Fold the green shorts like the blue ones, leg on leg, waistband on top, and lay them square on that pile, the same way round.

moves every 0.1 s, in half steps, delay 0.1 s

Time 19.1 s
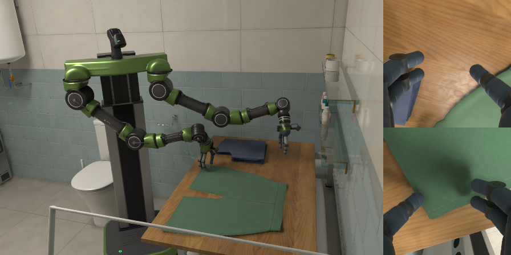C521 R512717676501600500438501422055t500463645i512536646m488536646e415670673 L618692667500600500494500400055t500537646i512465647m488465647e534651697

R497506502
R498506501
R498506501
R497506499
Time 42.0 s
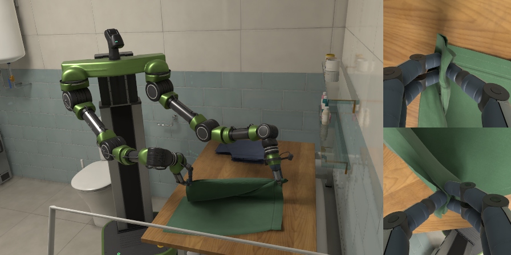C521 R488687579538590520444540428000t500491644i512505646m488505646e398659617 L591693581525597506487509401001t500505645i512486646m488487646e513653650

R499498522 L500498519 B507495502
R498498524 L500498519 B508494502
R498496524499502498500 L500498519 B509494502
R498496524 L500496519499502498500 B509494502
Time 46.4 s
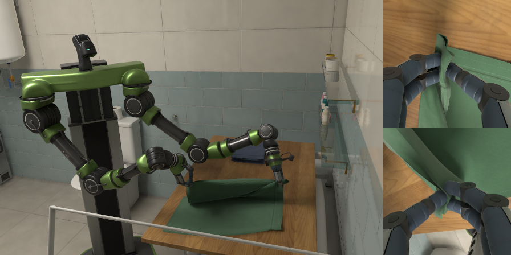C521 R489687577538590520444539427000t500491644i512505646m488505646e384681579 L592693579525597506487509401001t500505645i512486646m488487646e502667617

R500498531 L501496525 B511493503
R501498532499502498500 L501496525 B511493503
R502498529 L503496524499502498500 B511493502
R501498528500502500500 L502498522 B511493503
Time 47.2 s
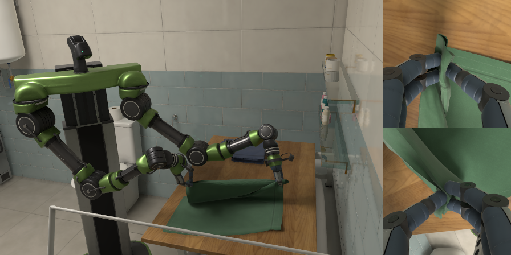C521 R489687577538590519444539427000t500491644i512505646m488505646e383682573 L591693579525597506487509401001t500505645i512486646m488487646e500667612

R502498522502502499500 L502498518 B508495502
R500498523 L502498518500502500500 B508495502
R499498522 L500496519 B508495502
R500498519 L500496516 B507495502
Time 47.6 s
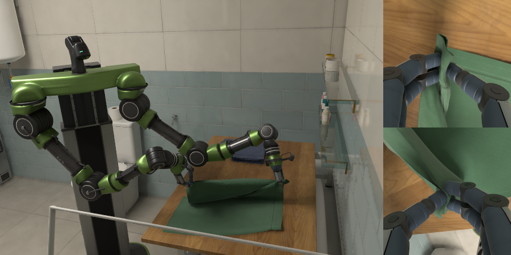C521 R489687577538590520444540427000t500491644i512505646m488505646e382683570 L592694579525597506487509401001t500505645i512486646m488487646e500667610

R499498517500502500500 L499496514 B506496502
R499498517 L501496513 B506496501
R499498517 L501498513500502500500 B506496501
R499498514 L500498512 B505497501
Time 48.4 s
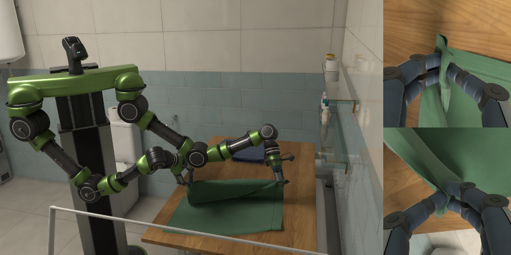C521 R489687577538590520444539428000t500491644i512505646m488505646e382683567 L592693579525597506487509401001t500505645i512486646m488487646e499667607

R500498507 L499498505 B502499501
L499498505 B502499501
R496496505
hold
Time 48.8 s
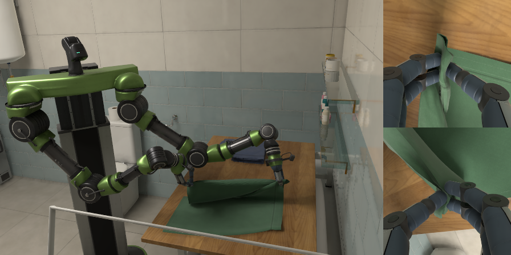C521 R490687577538590520444539427000t500491644i512505646m488505646e382683567 L592693579525597506487509401001t500505645i512486646m488487646e500667607

R497498502
hold
R497498502
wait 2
R496500498 L495498496502500499500
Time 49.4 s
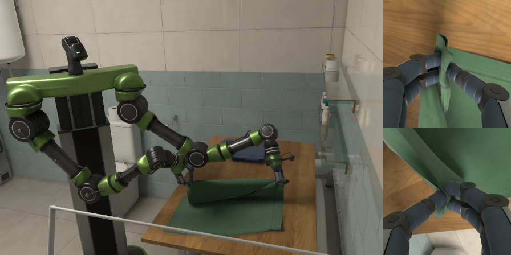C521 R490687578538590520444539427000t500491644i512505646m488505646e382683567 L592693579525597506487509401001t500505645i512486646m488487646e500667607

R494502494502498499500 L493498493503502498500
R491502489 L492498486506502499500
R489504486503496498500 L491498482508504498500
R489504481503496498500 L489498478510504496500
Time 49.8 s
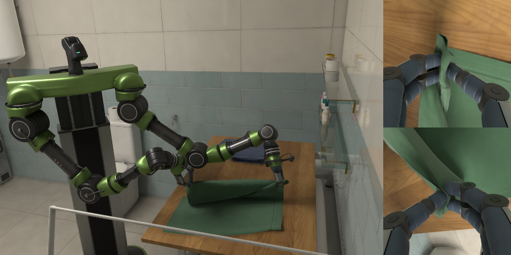C521 R489687576538590521445541427000t500491644i512505646m488505646e382683566 L591694577526596509486513402001t500505645i512486646m488487646e499667606

R487506480505494497500 L489500474511504495500
R486508478505494497500 L487502471513504494500
R485510476505494497500 L487502471513504494500
R484512474508494498500 L485504467515504493500
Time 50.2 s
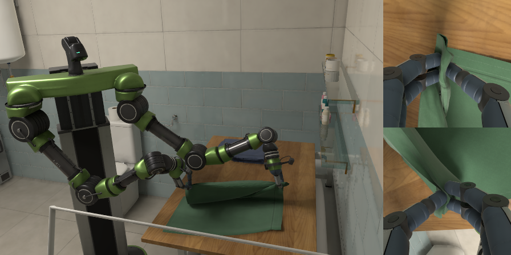C521 R487689573539589525448543426000t500491644i512505646m488505646e380684564 L590694573529595514485519403001t500505645i512486646m488486646e497668602

R484514470508494498500 L486506466515506493500
R482516471508492498500 L484510463516506492500
R483518468507492496500 L484510463519506493500
R482520471507492496500 L484512463519506493500
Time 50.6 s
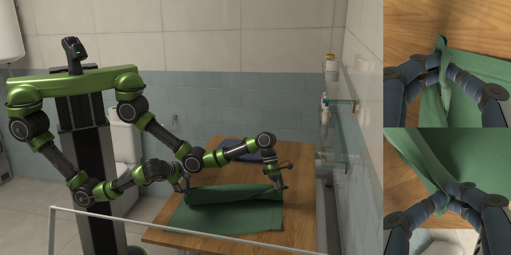C521 R485691568539587530451547426000t500491644i512505646m488505646e378685561 L588696568533592521483528406001t500505645i512486646m488486646e495669597

R483522468510492496500 L486512462519506493500
R484522470510490496500 L486514462521506492500
R484524470510490496500 L487516463521508492500
R484526470507490496500 L485518464521506492500
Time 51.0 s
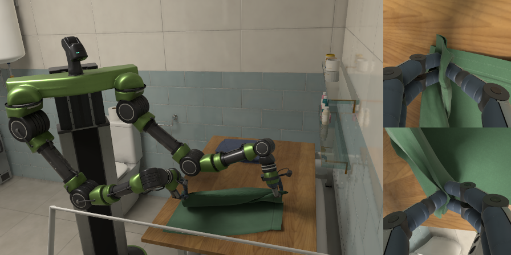C521 R483696563539585537457552426000t500491644i512505646m488505646e376685558 L586699561538587531481540411001t500504645i512486646m488486646e492670592

R484528470507490496500 L486518466519506493500
R485528472506490494500 L485520467517506494500
R485530472506490494500 L488522470517504494500
R486532473506490494500 L487526471517504494500
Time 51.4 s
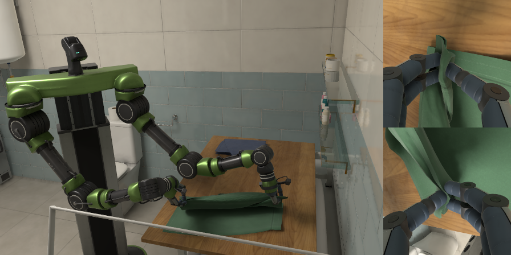C521 R481700559539583541461555426000t500491644i512506646m488505646e375686555 L584702557541583538480549415001t500504645i512486646m488486646e490671588

R487532475506490494500 L488528472517504494500
R488532477504490495500 L488530472517504494500
R489532478504490495500 L490530476516504495500
R490532480504492495500 L491528477516504495500
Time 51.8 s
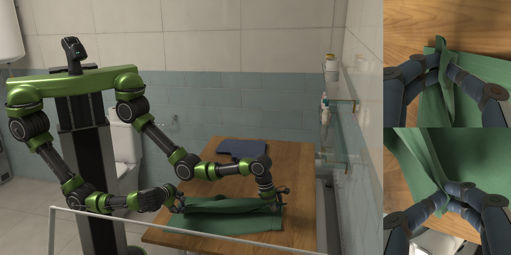C521 R479706555539580546468558425000t500491644i512506646m488505646e375685553 L582708552545577545480558421001t500504645i512486646m488486646e488671584

R489530481504492495500 L493528481514504496500
R491528485505492497500 L491526482514504496500
R492526486505492497500 L492524484512504497500
R493524488 L494522487510504496500
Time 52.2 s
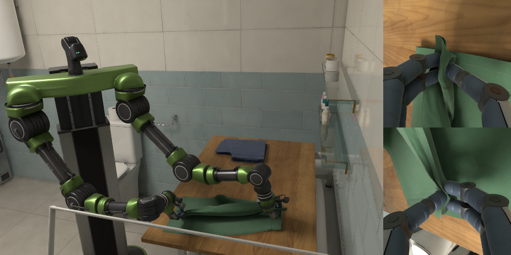C521 R478711552538578550472561426000t500491644i512506646m488505646e375684551 L582712549547573550480564426001t500504645i512486646m488486646e486670581

R493522488502496496500 L495520489508504498500
R494518490501496497500 L495516491508502498500
R493514493501496497500 L494512494
R495508496 L495506496
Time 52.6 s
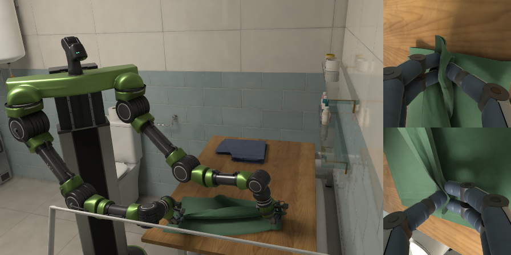C521 R478714550538577551475562426000t500491644i512506646m488505646e375684550 L581715548548570553480567429001t500504645i512486646m488486646e486670579

L496502498502502499500
hold
L498498501
hold
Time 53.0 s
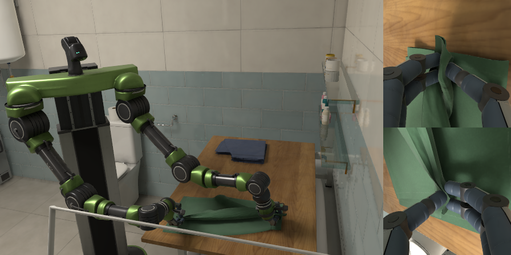C521 R478715550538577552475562426000t500491644i512506646m488505646e375683549 L581715547549570553480568429001t500504645i512486646m488486646e486670579

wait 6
L498496501t500478486i500518492m500517492
L498494501t500496495i500506497m500505497
Lt500517500i500492500m500491500
L498492501t500524501i500487500m500486501
L497492502t500524502i500485501m500484502
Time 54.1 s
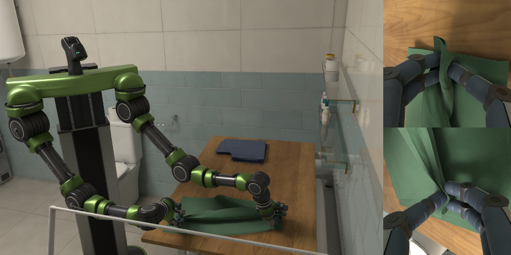C521 R478715550538577552475562426000t500491644i512506646m488505646e375684549 L581715547549570552479568429021t500518644i512480646m488481645e486670579

L496492500t500513501i500491501m500488502
L496492500t500504500i500497500m500496500
L497492499t500499500
L497490499t500499500m500502500
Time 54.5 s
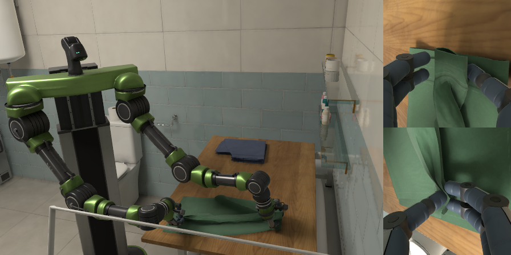C521 R478715550538577552475562426000t500491644i512506646m488505646e375684549 L581714547549570552479568429041t500529645i512472646m488471646e486670579

L496490498m500501500
L496490498
R496498500 L494490494
R494498501 L492490491
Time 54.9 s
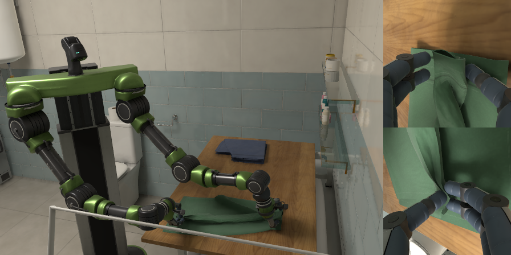C521 R478715550538577552475562426000t500491644i512506646m488505646e375684549 L581713547549570552479568429040t500529645i512472646m488472646e486669579

R492498502 L489490486
R490498504 L486490481
R488498503 L483488475
R488498503 L482488474
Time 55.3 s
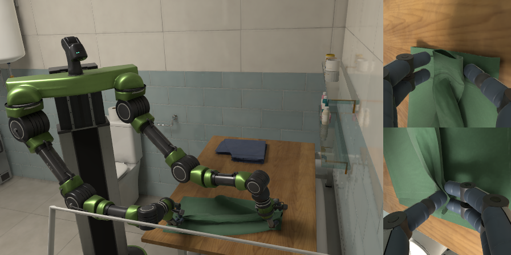C521 R476715551538577551475562426000t500491644i512506646m488505646e374684550 L579712544549570552479568429040t500529645i512472646m488472646e485669577

R488498503 L481488472
R488498503 L480486475
R488498503502498499500 L481486476
R488498503503496501500 L483484480498500501500
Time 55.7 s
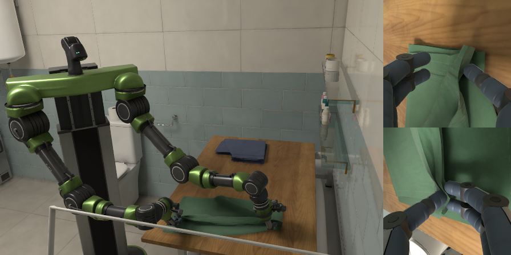C521 R475715551538577552475562426000t500491644i512506646m488505646e373685550 L577710539549570552479568429040t500529645i512472646m488472646e484668575

R488498503502494499500 L484482482496500500500
R488498503500494500500 L483480484494500501500
R488500503500494500500 L483478484494500501500
R488500503500494500500 L483476487494500501500
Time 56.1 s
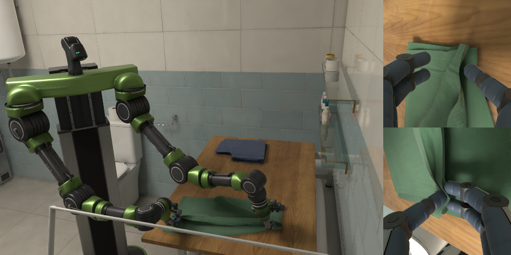C521 R473715551536576553478563425000t500491644i512506646m488505646e373685550 L574707536548571550479566427040t500529645i512472646m488472646e483668574

R488498503502494499500 L483476487494500501500
R489498502502492499500 L484474489494500501500
R490498504 L485474491495502503500
R490498504502494499500 L485472491495502503500
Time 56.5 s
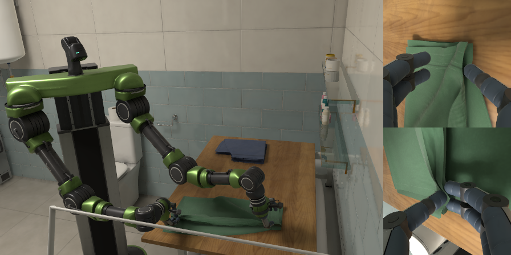C521 R472715552534576555481563425000t500491644i512506646m488505646e373685549 L572704534548574548478563426040t500529645i512472646m488472646e483669574

R489498505500494500500 L485472491
R488500503500494500500 L486472492496500500500
R489498502500494500500 L487474494496500500500
R492498502 L489480497
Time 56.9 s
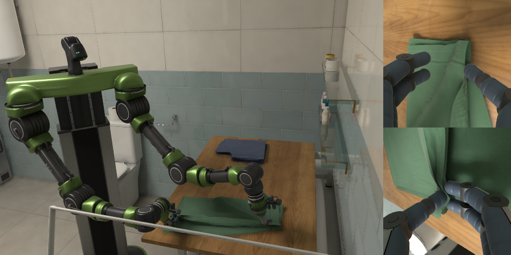C521 R471715552533576556483563425000t500491644i512506646m488505646e373685549 L570700533548575546477561424040t500529645i512472646m488472646e483669573

L492488498
hold
hold
hold
hold
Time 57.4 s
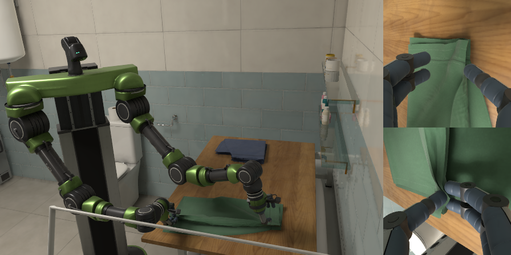C521 R470715552532576557483564425000t500491644i512506646m488505646e373685549 L570699532547575546477561424040t500529645i512472646m488472646e482669573

R496498500t500522487i500482490m500484491
R494496501t500506495i500498496m500499497
R494494501t500487500i500516499m500516500
R493492500t500480501i500521500m500522501
R493492500t500478502i500521501m500522501
R493492500t500489501i500511501m500512501
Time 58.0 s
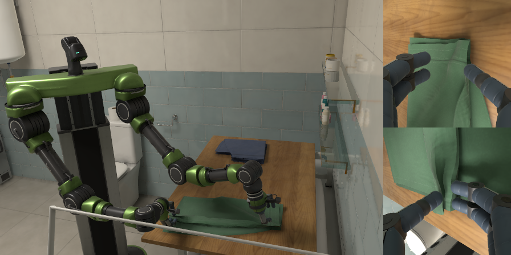C521 R470714552532576557483564425033t500474645i512524646m488524646e373685549 L570699532547575546477561424040t500529645i512472646m488472646e482669573

R495492499m500504501
R495492499
R495492496m500499500
R494494494t500501500
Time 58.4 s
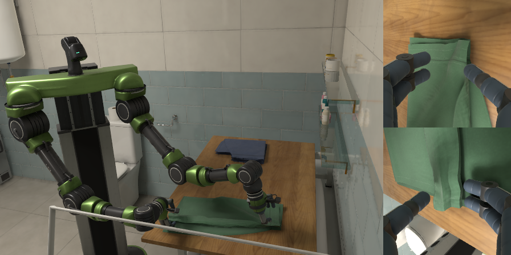C521 R469713552532576557483564425040t500470645i512528646m488528647e373685549 L570699532547575546477561424040t500529645i512472646m488472646e482669573

R494494490
R493494488
R492492484
R490494480
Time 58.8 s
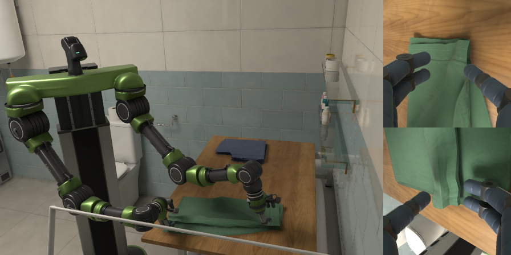C521 R468712550532576557483564425039t500471645i512528646m488528647e373685548 L570699532547575546477561424040t500529645i512472646m488472646e482669573

R490494476
R489494474
R489492474
R489492474
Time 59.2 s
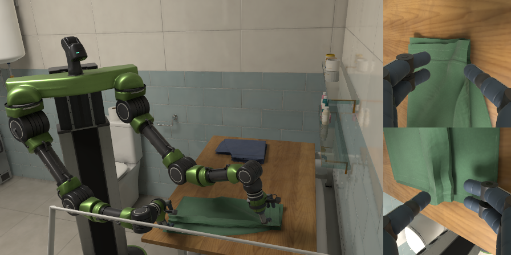C521 R467712546532576557483564425039t500471645i512528646m488528647e372684547 L570699532547575546477561424040t500529645i512472646m488472646e482669573

R489490474
R490490476
R491486477497498499500
R492484479494498501500
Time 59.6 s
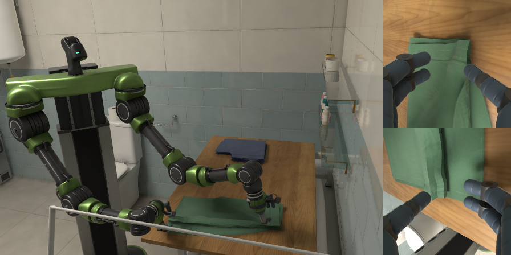C521 R466710542532576557483564425039t500471645i512528646m488528647e373683545 L570699532547575546477561424040t500529645i512472646m488472646e482669573

R492480479491498501500
R493476481491498501500
R493472481493498500500
R493468481493498500500
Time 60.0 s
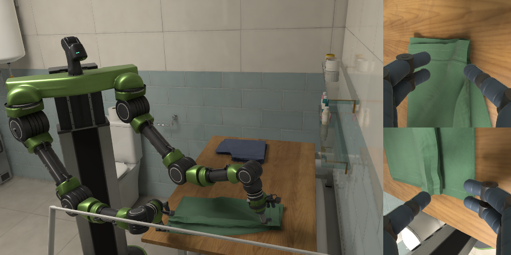C521 R465708539531578554484560422039t500471645i512528646m488528647e373682543 L570699532547575546477561424040t500529645i512472646m488472646e482669573

R494468483493498500500
R494468483493498500500
R495468484493498500500
R496468486493498500500
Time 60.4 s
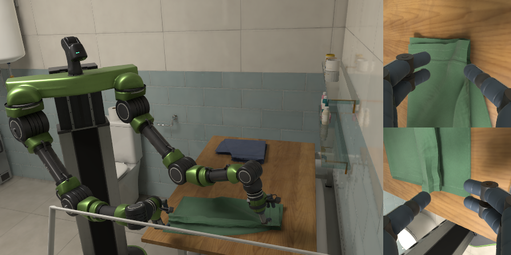C521 R464702535531580551485557419039t500471645i512528646m488528647e374681542 L570699532547575546477561424040t500529645i512472646m488472646e482669573

R496476490
hold
hold
hold
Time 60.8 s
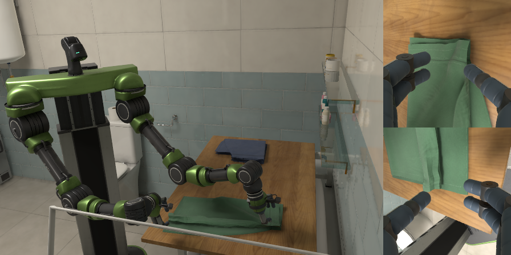C521 R464699534530582549485555418039t500471645i512528646m488528647e375680541 L570699532547575546477561424040t500529645i512472646m488472646e482669573

hold
R501498509494500501500t500495500i500504500m500505500 L488498507495500503500t500504500i500495500m500495500
R505498516489500502500t500492500i500508500m500508500 L477496512489500505500t500508500i500492500m500492500
R510498524484502505500 L468496517483500506500t500507500
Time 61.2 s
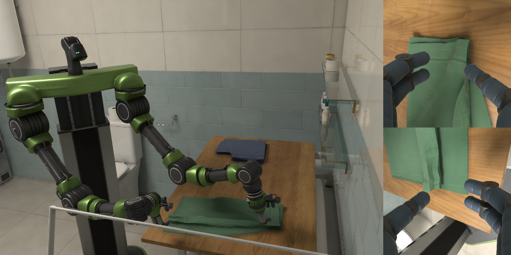C521 R465699534530583547485553417047t500467645i512531646m488531647e375680541 L568699533546577544476559423047t500533645i512468646m488468647e482670574

R513498529483502506500 L464496522481498507500
R514498531478502506500 L461498524477498509500
R514498534476502507500 L456498524476498510500
R515500536475502508500 L455498525474500511500
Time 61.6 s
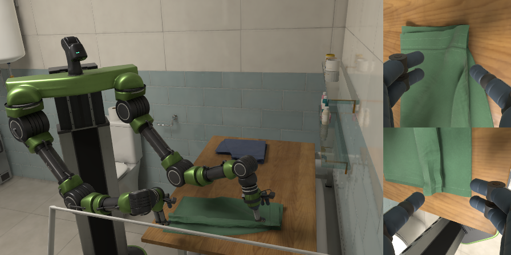C521 R467700539526589536482541411055t500464645i512536646m488535647e377681545 L562699536542585533474546415055t500537645i512464646m488464646e479676580

R516500537475504508500 L453498526472500512500
R517500539472504508500 L453500526471500513500
R518502538470504509500 L453500526468498513500
R517504539469504510500 L453502526466498514500
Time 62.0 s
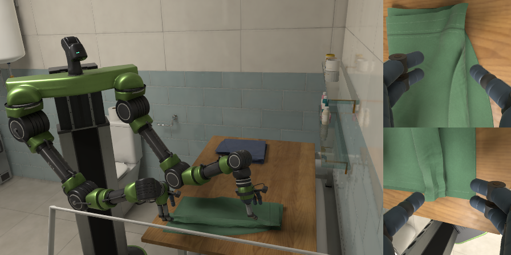C521 R470700544523594524479529407055t500464645i512536646m488535647e380681550 L555700540536591521471532410055t500537645i512464646m488464646e476682587

R518504538467504511500 L451504528466498514500
R516504537467504511500 L453506526464498515500
R517506536467504511500 L455506525464498515500
R515508536464504510500 L455506523463498516500
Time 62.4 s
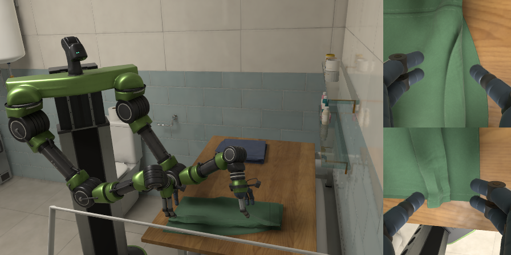C521 R473701550517598506476510404055t500464645i512536646m488535647e383680556 L548701543529596503471512405055t500537645i512464646m488464646e471688595

R515510533464504510500 L459508521463498516500
R513510532464504510500 L460508520463498516500
R513512529467504511500 L464510517464500515500
R512516528470504509500 L465514516469500514500
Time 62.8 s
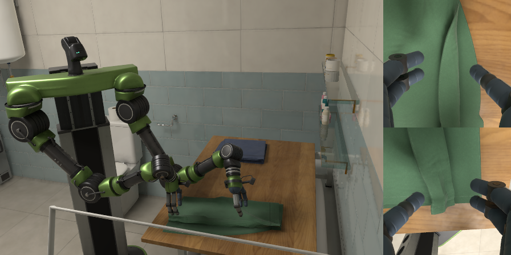C521 R476704555509598484473487404055t500464645i512536646m488535647e387678562 L541703546520596481472487405055t500537645i512464646m488464646e466692602

R511520526474504507500 L466520514473500514500
R510526524476504507500 L468524513475498513500
R508528521478504506500 L471528511477498512500
R506528517478502506500 L478528511478500511500
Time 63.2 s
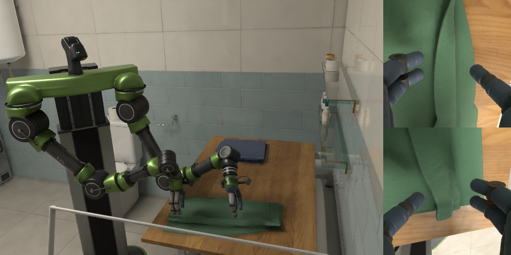C521 R478707557505596473472475407055t500464645i512536646m488535647e389677568 L537706548513594470473474407055t500537645i512464646m488464646e461696607

R504526514480502505500 L484528508480500510500
R501524509485502502500 L490524506486500508500
R500520507491502501500 L492520502491500505500
R498518504496500500500 L497516502
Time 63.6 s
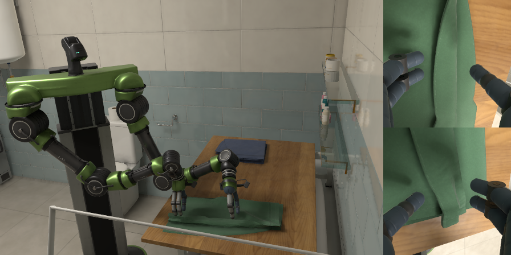C521 R479712559502593464472466410055t500464645i512536646m488535647e389677571 L535711548508592461475464410055t500537645i512464646m488464646e458697610

R498516501 L497514502
R497512499 L497512502
R498510501 L497510502
R498508501 L498508501
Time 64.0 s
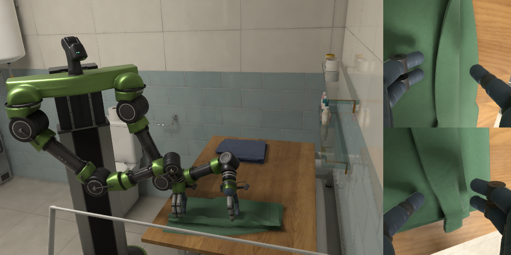C521 R479714559502593463472465410055t500464645i512536646m488535647e389677571 L535713549508592461475464410055t500537645i512464646m488464646e457698610

R498508501 L498506501
L498504501
hold
hold
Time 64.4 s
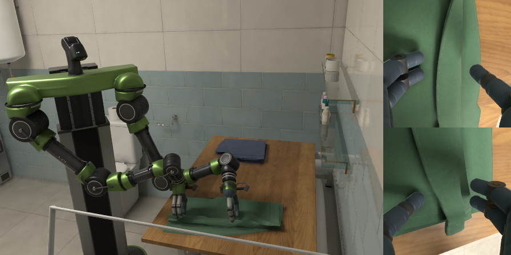C521 R479715559502593463472465410055t500464645i512536646m488535647e389678571 L535714549508592461475464410055t500537645i512464646m488464646e457698610

hold
R495498496 L495498496
R493498493 L495498491
R493500488 L494498487
R492500486 L493498485
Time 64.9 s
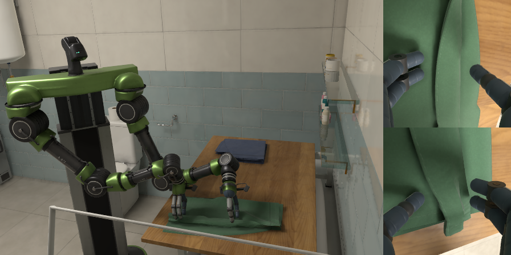C521 R478715558502593463472466410055t500463645i512536646m488535647e388678570 L535714547508592461475464410055t500537645i512464646m488464646e457698610

R491500485 L492498484
R491498485 L491498482
R490498483 L491498482
R491498482 L491498482
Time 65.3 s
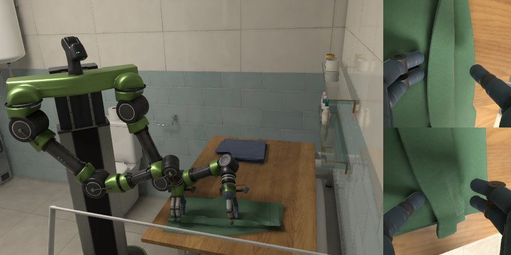C521 R477715555502593464472466410055t500463645i512536646m488535647e387679569 L534714544508592461475464410055t500537645i512464646m488464646e456698609

R490498480 L491498482
R489498478 L490498480
R488498477 L489498478
R488498477 L490498476
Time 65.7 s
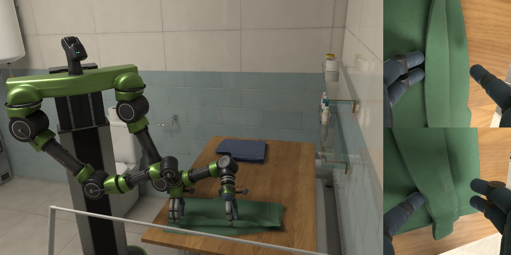C521 R476715551502593464472466410055t500463645i512536646m488535647e387679568 L532714541508592461475464410055t500537645i512464646m488464646e456698608

R487498475 L490498476
R487498475 L490498476
R486498473 L489496474
R485498472 L489496474
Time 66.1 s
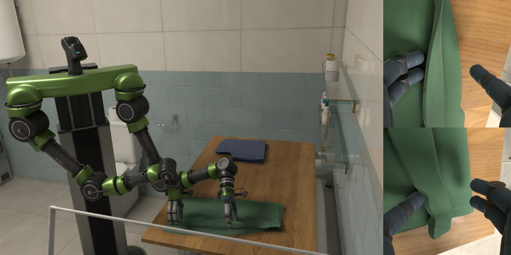C521 R474715548502593463472466410055t500463645i512536646m488535647e385680566 L531714537508592461475464410055t500537645i512464646m488464646e456698607

R485496472 L488494472
R487496471 L488496472
R486496469 L489496474
R486496469 L489496474
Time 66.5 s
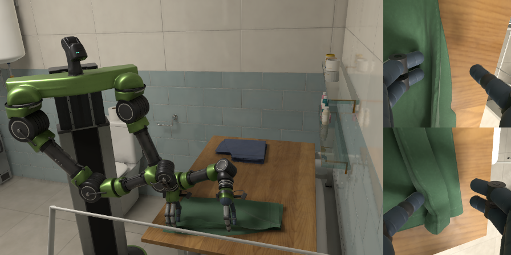C521 R472715543502593464472466410055t500463645i512536646m488535647e384681564 L530714533508592461475464410055t500537645i512464646m488464646e456697605

R484496470 L489494474
R485496472 L489494474
R485494472501500497500 L490494476
R485494472 L490494476
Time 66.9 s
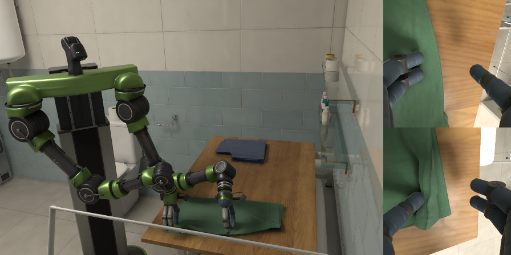C521 R470714538503593464472466410055t500463645i512536646m488535647e383681562 L528714529508592461475464410055t500537645i512464646m488464646e456697604

R485494472 L491492477
R485492472501500497500 L492492479
R486492473501500497500 L492490479
R487492475502500496500 L492490479
